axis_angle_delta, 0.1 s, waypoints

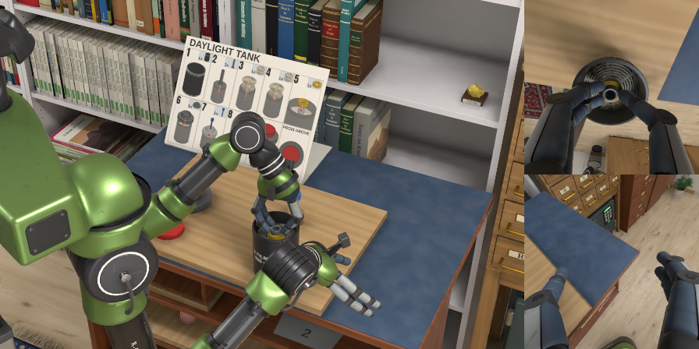R 571 -299 141, 69 -31 -66, -41 -91 0, 124, tips 0 -71 145, 12 70 146, -12 70 147. L 568 -63 143, -1 3 -100, 41 -91 -3, 19, tips 0 18 145, 12 -18 146, -12 -17 147. Camera -373 -1104 1313, 53 61 -59, 75 -66 -1

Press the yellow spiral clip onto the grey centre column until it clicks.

right position: 0.0 0.1 0.0; rotation: 0.46 0.30 0.84 0.3; gripper: 12.3; thumb: 0.0 0.1 0.0; index: 0.0 0.0 0.0; middle: 0.0 0.0 0.0
left position: -0.1 0.0 -1.7; gripper: 1.9; thumb: 0.0 0.0 0.0; index: 0.0 0.0 0.0; middle: 0.0 0.0 0.0
